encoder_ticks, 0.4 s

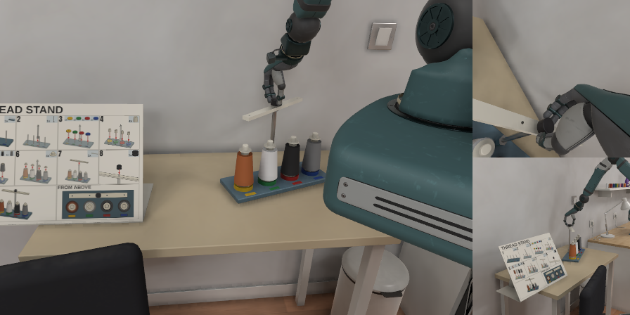R joints 37 36 114 -6 -10, 505 -323 1036, -7 -9 -99, 88 -48 -2, 25, tips 15 26 124, 24 66 125, 6 66 126. Torso joints 800. Base. Camera 22 497 1309, 54 -72 -44, -79 -61 3
2468,2459,3343,1975,1929,25,15,26,124,24,66,125,6,66,126,800,0,0,2048

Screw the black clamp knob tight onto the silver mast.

2468,2459,3344,1974,1929,96,15,-12,123,24,106,125,6,106,126,800,0,0,2048
